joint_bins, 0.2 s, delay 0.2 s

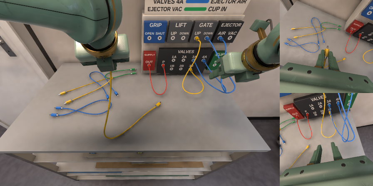R joints 110 67 -81 130 104 -100 92, 501 -269 1043, 57 3 -82, 5 -100 0, 31. L joints 135 27 -100 119 117 -106 135, 494 91 1085, 57 10 -81, 18 -98 0, 13. Torso joints 251. Base. Head 0 46. Camera 183 -1 1287, 70 0 -72, 0 -100 0

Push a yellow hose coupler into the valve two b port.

124 92 106 116 118 108 194 71 128 128 128 128 128 128 128 0 128 128 128 128 128 128
